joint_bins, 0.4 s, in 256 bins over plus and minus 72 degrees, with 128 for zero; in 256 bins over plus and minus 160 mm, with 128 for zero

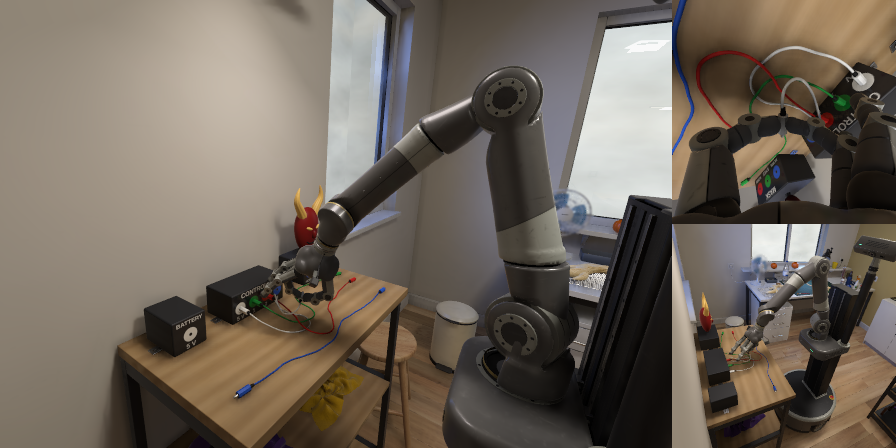R joints 23 10 22 125 -19 25 -24, 585 -31 921, 41 -4 -91, 82 44 36, 5, tips 0 -16 157, 30 94 176, 0 12 160, -30 95 176. Torso joints 658. Base. Camera 128 614 1342, 47 -85 -25, -87 -50 5

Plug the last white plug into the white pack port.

114 139 136 115 112 144 109 0 128 128 128 128 128 128 128 128 128 128 128 128 128 128 128 128
